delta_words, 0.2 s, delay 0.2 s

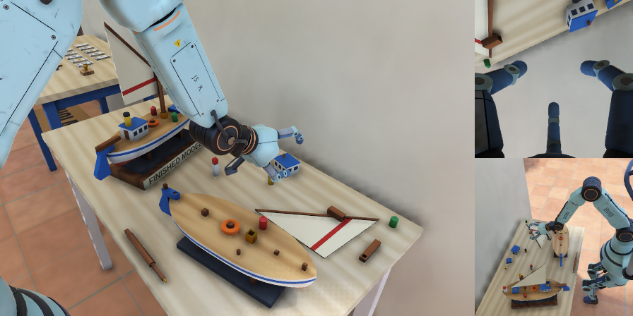R 109 445 665, 61 57 55, -5 -66 75, 80, tips 0 -48 146, 41 24 146, -42 24 146. Base. Camera 614, -1 57 82, 100 1 0

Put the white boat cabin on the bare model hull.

R right 0 tipaway 0 open 1t500500500i500500500m500500500 B511504500
